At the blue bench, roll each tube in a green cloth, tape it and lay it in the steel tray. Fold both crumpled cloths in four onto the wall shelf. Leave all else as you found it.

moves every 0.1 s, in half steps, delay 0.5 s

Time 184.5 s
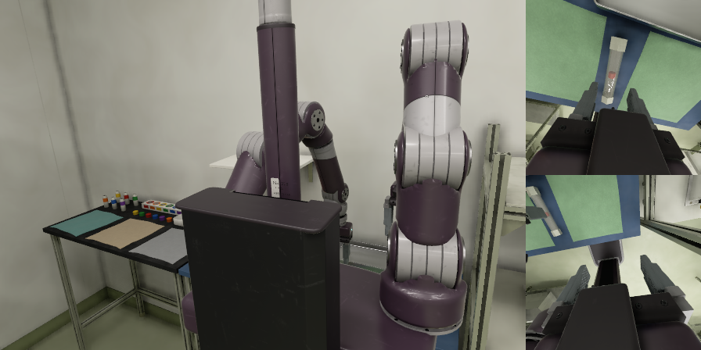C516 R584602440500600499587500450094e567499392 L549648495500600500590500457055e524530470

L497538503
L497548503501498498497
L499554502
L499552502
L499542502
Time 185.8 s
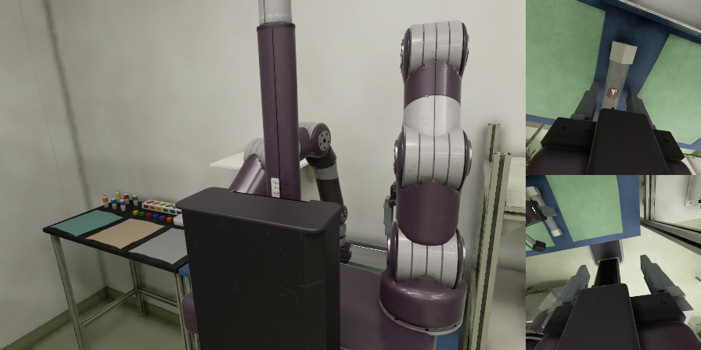C516 R584602440500600499587500450094e567499392 L548666496500600500590500457052e529545476

L500498497500500500497
L500498497500500500497
L498498499500500500497
L498498499500500500497
L498498499500500500497
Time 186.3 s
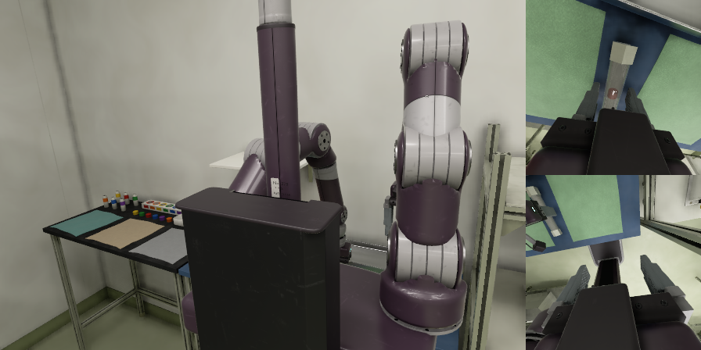C516 R584602440500600499587500450094e567499392 L548666496500600500590500457049e529545476

L498498499500500500497
L500498500500500500497
L500498500500500500497
L498500499500500500497
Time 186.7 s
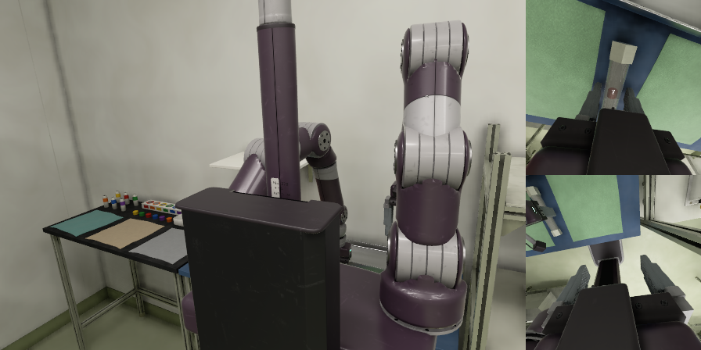C516 R584602440500600499587500450094e567499392 L548666496500600500590500457043e529544476

hold
L498500499500500500497
L498500499500500500497
L498500499500500500497
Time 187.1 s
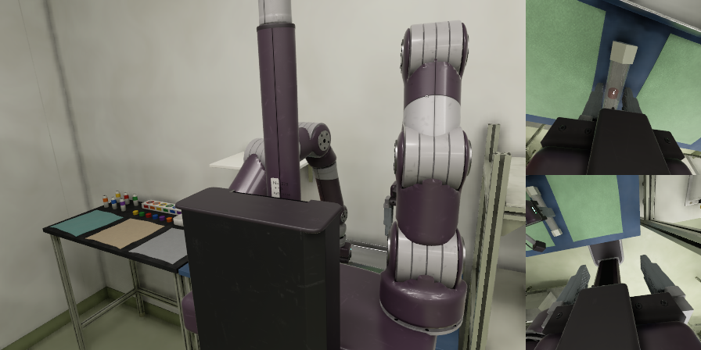C516 R584602440500600499587500450094e567499392 L548666496500600500590500457037e529544476

hold
L498500499500500500497
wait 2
R495512491500492500496 L500488497500504500500
R490526484500484500488 L501476496500506500500
R486540476501474498500 L503464493500510500500
R485548470503466500495 L506458489500514500500
R486546473502466501500 L507466488500520500500
R488540480500468500497 L510480488500526500500
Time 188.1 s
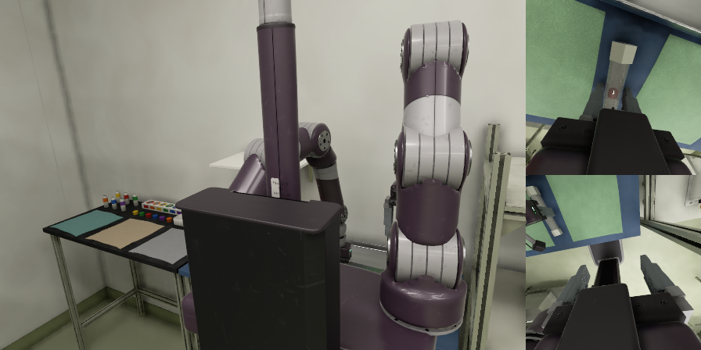C516 R584603440500600499587500450094e567499392 L548666496500600500590500457036e529545476

R491538485501468498500 L514490486500532500500
R493536487501470498496 L515494484500536500500
R491532485500472500500 L519494482500538500500
R493528487500472500497 L521492481500538500500
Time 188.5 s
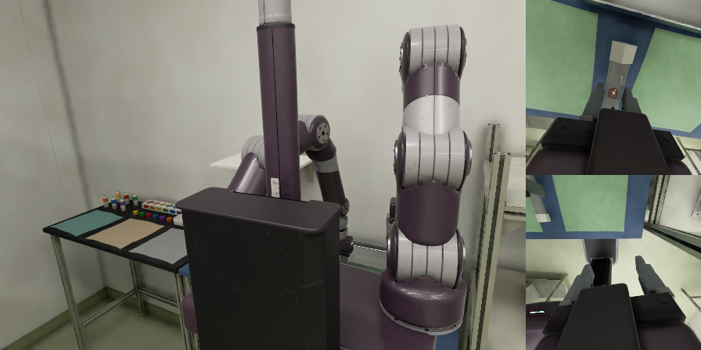C516 R581612435500600500595500470077e567500394 L549659495500600500586500449036e528539473

R494528488500470500500 L523492478500536500500
R493526489500470500496 L525494479498536499500
R493526489500472500500 L526496477498538499500
R493526492501472498496 L526496477500538500500
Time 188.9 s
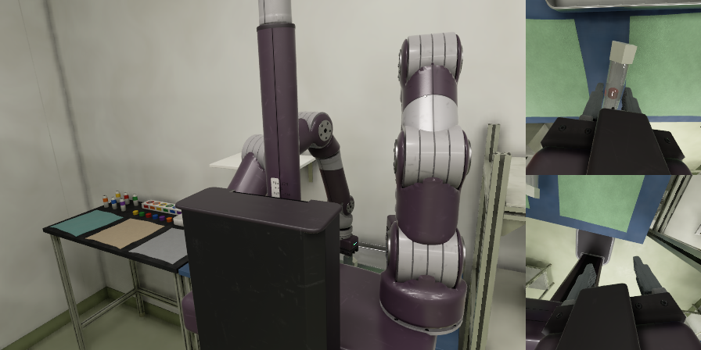C516 R579621432500600500600500495070e569503400 L553657491500600500569500427036e530537470

R495526493501472498500 L527496476500538500500
R496524492500470500497 L527496476500536500500
R496524492500470500500 L527496476501536498500
R497524495502472501496 L526498477501536498500
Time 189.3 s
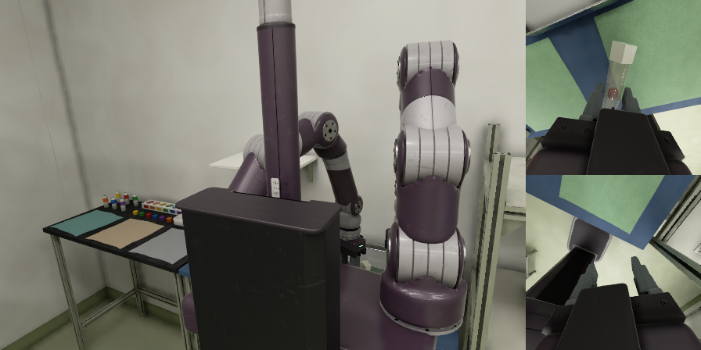C516 R578628430500600500599500517063e570505405 L559656487500600500546500411036e532537466

R497526495500470500500e504522514 L525500479498538499500e509502492
R495526496501468498497e503524513 L525502479498538499500e520504491
R495526496501466498500 L525506479500536500500
R495524496500466500496e503522513 L526508477500536500500e515506494
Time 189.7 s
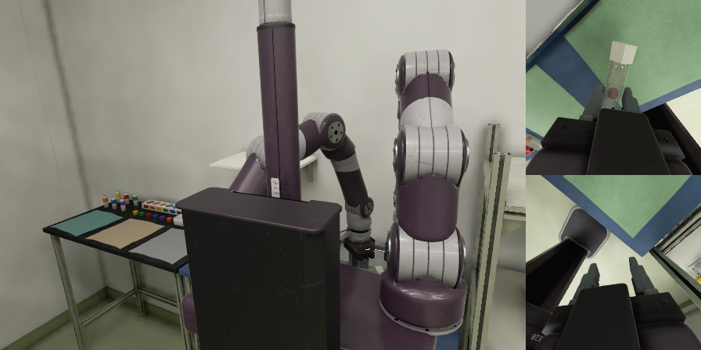C516 R578633428500600500592500538056e572509410 L565655482500600500519500402036e536537462

R497524495500466500500 L526512477500538500500
R498524496500466500497e502524501 L528514479500538500500e513510493
R498524496500466500500 L528516479501536498500
R497522497500468500500 L526518477500536500500
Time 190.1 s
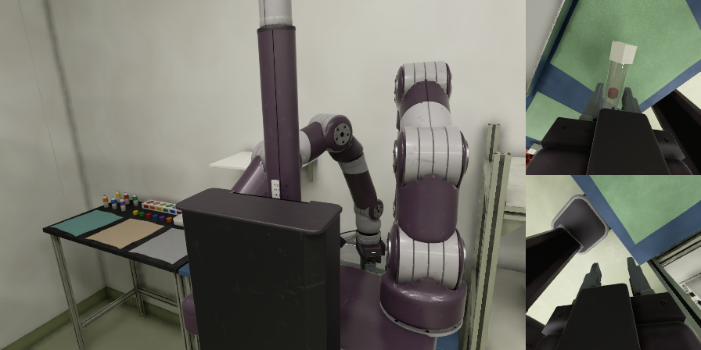C516 R577639428500600500583500556049e572512413 L570656478500600500495500400036e539538460

R496518499501474498500 L522514482500530500500
R498514499503480500500 L514510488498520499500
Re497510485 L505504494500510497500
R497500500500498500497 L501500496
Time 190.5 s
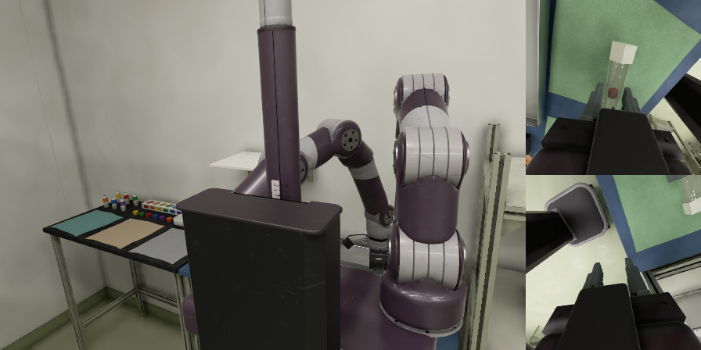C516 R577645427500600500566501576042e573517415 L576659474500600500467500405036e543541458

R496498499500500500497
Re493504477 L498498499500500500500
Re494504475
Re494504475
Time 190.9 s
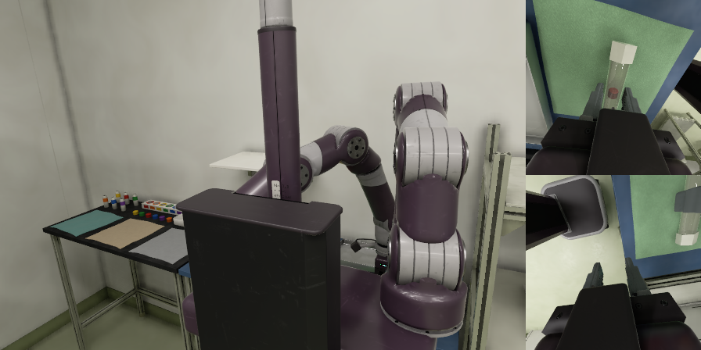C516 R577648427500600500551500586042e574521418 L580662471500600499450499414036e547545455

Re494504475
Re494504475
Re494504475
Re494504475
Re494504475
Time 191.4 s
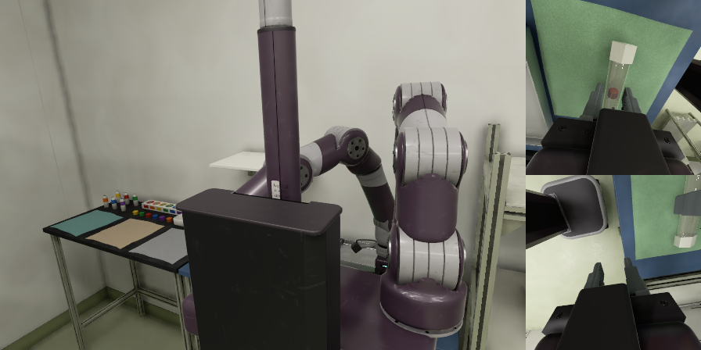C516 R577648427500600500551500586039e574521419 L581662470500600500449500414036e547546455

Re493504474
Re493504474
Re493504474
Re493504474
Re493504474
Re493504474
Re504498511 Le498500499
hold
R497498500 L497500500
L497504500
L498506499
L498508499
R498498499 L498508499
L498508499
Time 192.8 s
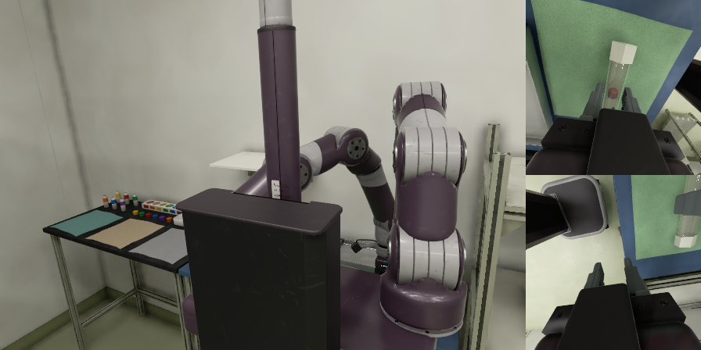C516 R577648427500600500551500586039e574521420 L581662470500600500449500414036e547546455

L498508499
L498508499
hold
L498498499
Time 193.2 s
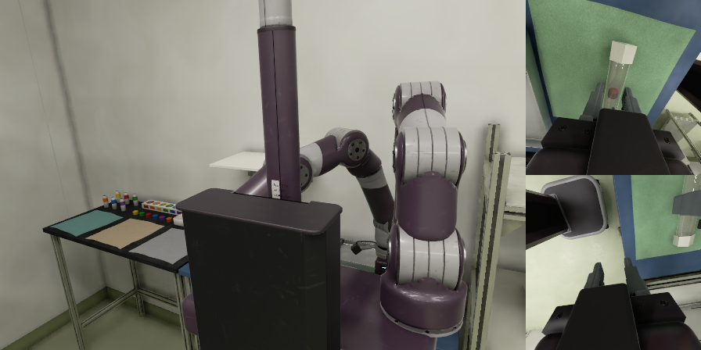C516 R577648427500600500551500586039e574521420 L581664470500600500449500414036e547547455

hold
hold
L497498500
hold
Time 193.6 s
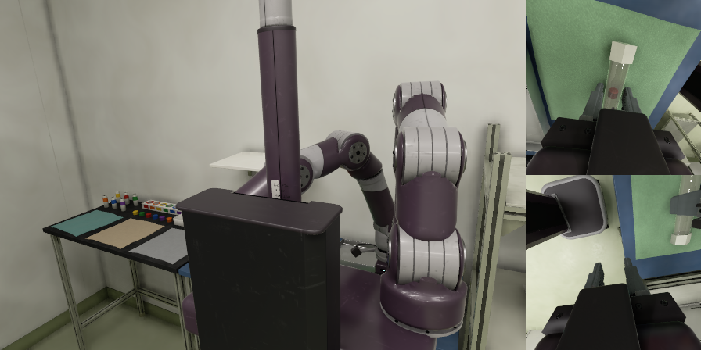C516 R577648427500600500551500586039e574521420 L581666470500600500449500414036e548549456

hold
L498498499500500500514
hold
L498496499501500498500
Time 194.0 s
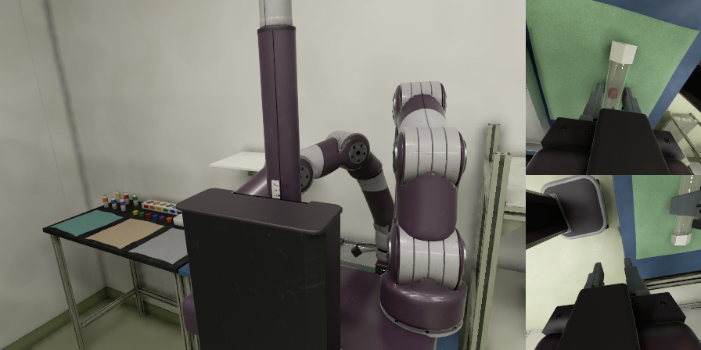C516 R577648427500600500551500586039e574521420 L581666470500600500449500414036e548548456

L498494499
L498494499
hold
hold
hold
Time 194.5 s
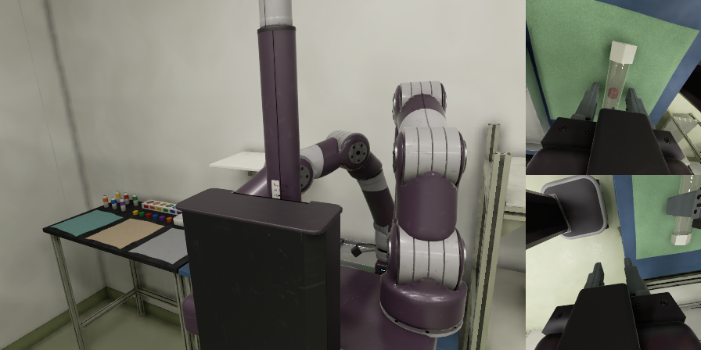C516 R577648427500600500551500586039e574521420 L581666470500600500449500414050e548548456

R499500502 L496478499
R502502504 L494460498
R504504511 L490454500
R509508518500500500497 L480458497499500502493
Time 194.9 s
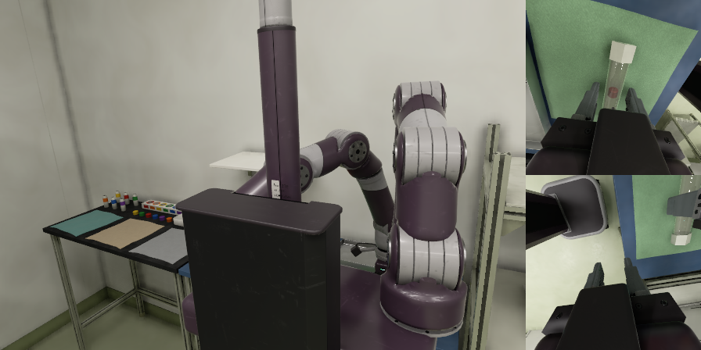C516 R577648427500600500551500586039e574521420 L581665470500600500449500414050e547548455

R514516527 L459472493
R521522535 L439488490500500500494
R523526539 L427496485
R520528539501500498495 L425500481500500500495
